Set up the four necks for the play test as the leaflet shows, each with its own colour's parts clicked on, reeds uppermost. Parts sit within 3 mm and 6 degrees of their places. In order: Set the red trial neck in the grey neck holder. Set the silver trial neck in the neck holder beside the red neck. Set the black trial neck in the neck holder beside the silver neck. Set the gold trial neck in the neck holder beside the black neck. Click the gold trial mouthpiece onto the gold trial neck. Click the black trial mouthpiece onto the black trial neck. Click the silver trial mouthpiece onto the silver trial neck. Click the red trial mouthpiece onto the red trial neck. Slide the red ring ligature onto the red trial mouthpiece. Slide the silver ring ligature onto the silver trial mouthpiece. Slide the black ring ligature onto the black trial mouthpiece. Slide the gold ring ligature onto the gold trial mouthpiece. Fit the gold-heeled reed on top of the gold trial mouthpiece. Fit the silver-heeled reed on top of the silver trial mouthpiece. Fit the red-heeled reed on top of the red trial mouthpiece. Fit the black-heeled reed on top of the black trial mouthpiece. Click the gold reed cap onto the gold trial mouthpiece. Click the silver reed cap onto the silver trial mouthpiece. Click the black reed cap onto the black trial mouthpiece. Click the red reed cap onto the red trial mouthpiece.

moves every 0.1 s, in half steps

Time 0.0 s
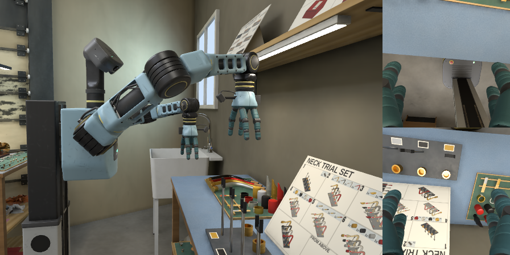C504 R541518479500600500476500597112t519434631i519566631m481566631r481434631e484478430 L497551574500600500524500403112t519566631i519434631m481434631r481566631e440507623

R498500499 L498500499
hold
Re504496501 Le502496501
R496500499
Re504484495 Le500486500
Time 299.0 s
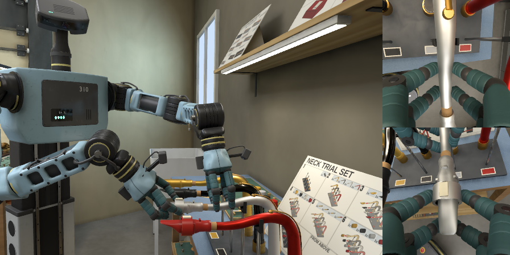C504 R489559419568571520509519402029t519479629i519524630m481504624r481495624e378544413 L520556422516596478507476403011t519513630i519485630m481486631r481512630e486500508

R516498503i499447450 L491496501
R510498503i499447450 L491496501
R510498503i499447450 L489498501
R513500504i499447450 L487498502
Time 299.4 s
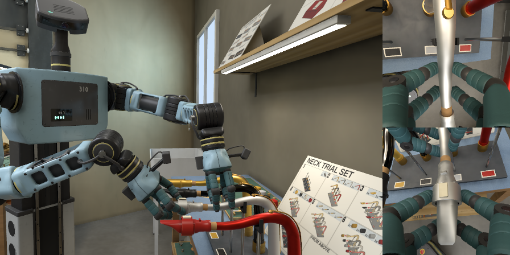C504 R491559419568571520509519402029t519479629i519523630m481504624r481495624e380544413 L519556422516596478507476403012t519513630i519485630m481486631r481512630e486500508

R513500504i499447450
Ri499448450
R511498506t500539475i500447456
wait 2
R501498504t500524490i500464481m500479485r500522485 L493496502t500482491i500528485m500528484r500473484
R494498504t500502500i500496499m500498499r500502499 L499496504t500498499i500503499m500503499r500497499
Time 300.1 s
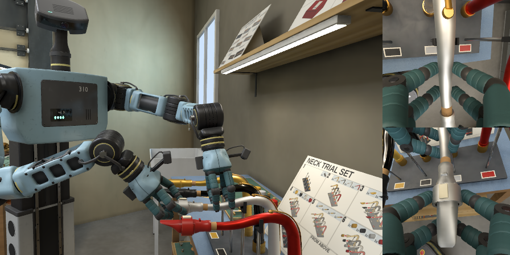C504 R491559419568570520509519402029t518479629i519524630m481505624r481495624e381544414 L519556422516596478508476403012t519513630i519485630m481486631r481513630e486500508

R493498502t500497500i500501499m500502500r500498500 Lt500502500i500498500m500498500r500502500
R491498501t500495500i500503499m500504500r500496500 L499494504t500504500i500496500m500496500r500504500
R469498498t501492501i500506500m500513503r500487503 L496476507t500507500i500493500m500493500r500507500
R443496494t501491502i500508501m500518505r500483505 L494452511t500508500i500492500m500492500r500508500
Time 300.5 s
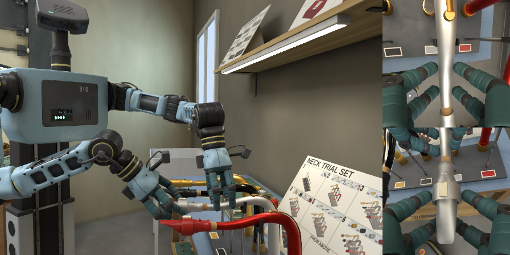C504 R490559419568571520509519402038t518474629i519528629m481509625r481490625e379544413 L520555423516596477507476403020t519517630i519481631m481482631r481517630e487500508

R415494491t501495501i500505501m500518505r500482505 L490422518i500496500m500494500
R401488489t500499501i500501501m500514504r500486504 L488404525t500503500m500497500
R405474488494492500500m500509502r500491502 L484402543
R422458488485484501500r500494501 L481414565
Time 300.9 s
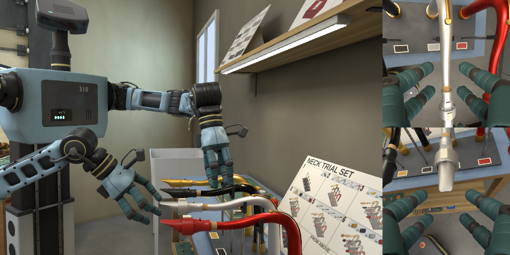C504 R476558418568570520509519402047t519469631i519532631m481526630r481474630e366546411 L518543425516596477507476403031t519523630i519476631m481477631r481523631e490494513

R447442483468466502500m500503500 L476434595
R463436478451450501500m500502500 L475448618
R473436474439436501500 L471458629
R475438473434430502500m500501501 L470462631
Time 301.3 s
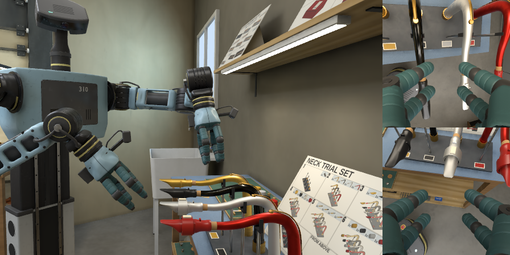C504 R467547413563576518534494406046t519469631i519531631m481530630r481470631e363540402 L514530444517596476507475403031t519523630i519476631m481477631r481523631e496492532

R481442473432428501500 L470468619
R490448472432428501500 L474472599
R502454473432428501500 L482482563
R510458474430426501500
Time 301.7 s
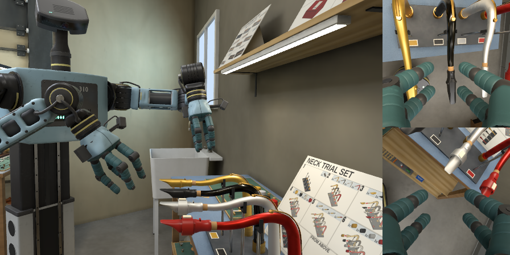C504 R465538409556582511569462439046t519469631i519531631m481531631r481470631e367530393 L509525461517596476507475403031t519523630i519476631m481477631r481523631e496491548

R519460475431426499500 L497498510
R524464476431428499500
R532468479433428499500
R540470481430428501500
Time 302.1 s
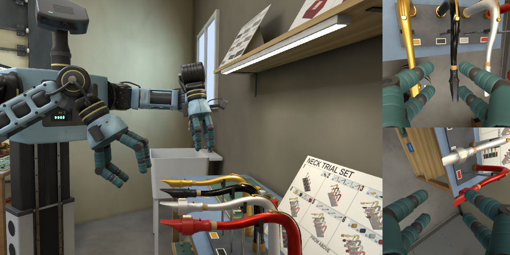C504 R469532404553585501584447493046t518469631i519531631m481531631r481469631e373521389 L509525462516596477508476403031t519523630i519476631m481477631r481523631e496491549

R546472481430428501500
R552476483431428499500
R561480482431428499500
R571484483431428499500 L497500501
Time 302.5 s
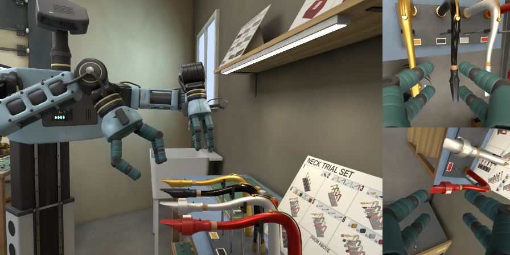C504 R478528400555583489575456549046t518469631i519531631m481531631r481469631e380514388 L509525462516596477508476403031t519523630i519476631m481477631r481523631e496491549

R581490484431428499500
R587494486431428499500
R586494488435432498500
R575496488444442499500
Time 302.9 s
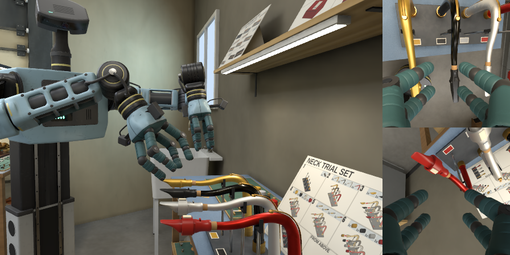C504 R493527397561577482545485588046t518469631i519531631m481531631r481469631e389509389 L509525462516596477508476403031t519523630i519476631m481477631r481523631e496491549

R549496493463462498500
R522498497482480498500
hold
R497500501
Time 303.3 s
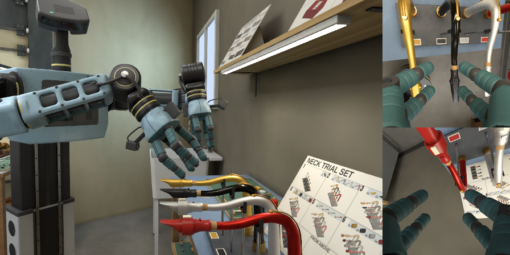C504 R500526396565574480529500596046t518469631i519531631m481531631r481469631e392507390 L509525462516596477508476403031t519523630i519476631m481477631r481523631e496491549

hold
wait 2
L498500499
hold
R496500501
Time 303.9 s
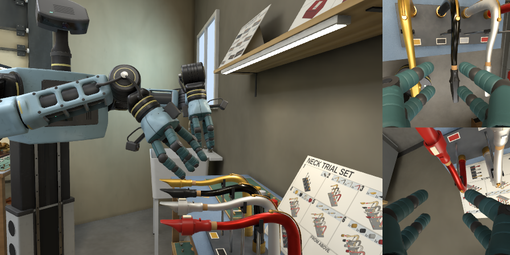C504 R500526396565573481529500596046t518469631i519531631m481531631r481469631e392507390 L509525462516596477508476403031t519523630i519476631m481477631r481523631e496491549

hold
hold
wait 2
B499505504
B498513512
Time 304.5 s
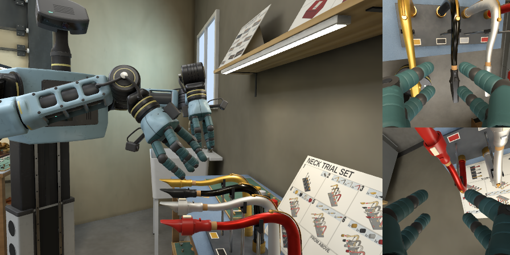C504 R500527397565573481528500596046t518469631i519531631m481531631r481469631e392507391 L510525463516596478508476403031t519523630i519476631m481477631r481523631e496491550

B497522521
R505496512498500499500 B496531530
L505500512 B494540538
B492547545
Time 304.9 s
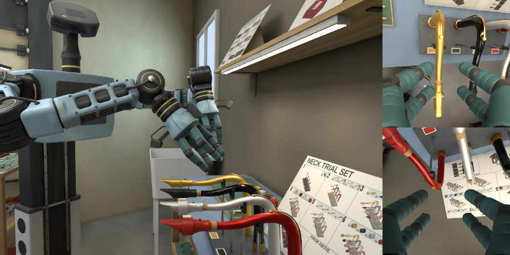C504 R512527413567573485522500598046t518469631i519531631m481531631r481469631e408507404 L517525480518596479514476404031t519523630i519476631m481477631r481523631e498491571

B491553550
B490557554
R495498503 B489561558
B489563561
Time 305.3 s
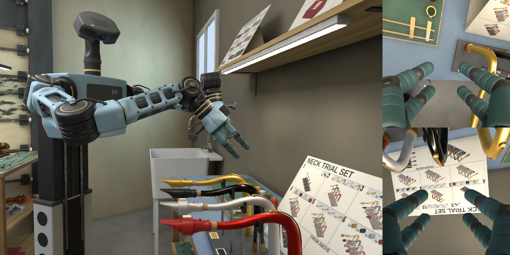C504 R537527462568573497505500600046t518469631i519531631m481531631r481469631e433507431 L530525529521596482531476408031t519523630i519476631m481477631r481523631e496491610

B489564562
B489563561
B489562559
B489558556
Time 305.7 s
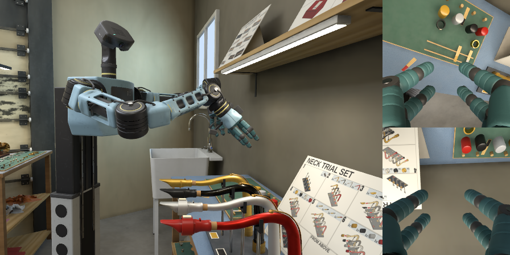C504 R554527517568573509487500599046t518469631i519531631m481531631r481469631e457507467 L535526581524596486547476415031t519523630i519476631m481477631r481523631e487491655

B490554551
B492548546
B494541539
B495533532
